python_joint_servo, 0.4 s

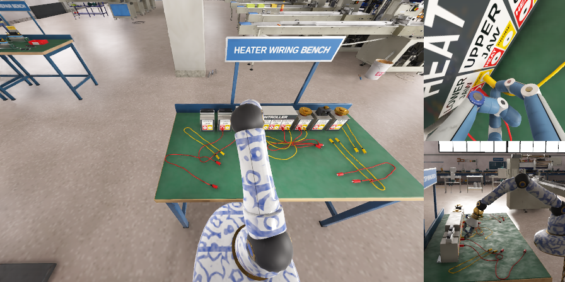R joints -14 50 -33 87 60 29 128, 703 -72 49, 48 -1 -87, -87 -1 -48, 15, tips 0 27 99, 7 7 143, -8 6 143. Torso joints 539. Base. Head 0 49. Camera 15 151 711, 66 0 -75, 0 -100 0
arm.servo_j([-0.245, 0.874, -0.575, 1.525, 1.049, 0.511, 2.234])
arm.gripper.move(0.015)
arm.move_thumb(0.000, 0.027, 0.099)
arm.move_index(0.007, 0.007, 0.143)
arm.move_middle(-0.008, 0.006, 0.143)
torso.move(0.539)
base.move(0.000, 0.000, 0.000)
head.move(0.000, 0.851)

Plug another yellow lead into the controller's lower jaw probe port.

arm.servo_j([-0.245, 0.905, -0.586, 1.468, 1.039, 0.529, 2.268])
arm.gripper.move(0.004)
arm.move_index(-0.004, -0.001, 0.135)
arm.move_middle(0.002, -0.001, 0.136)
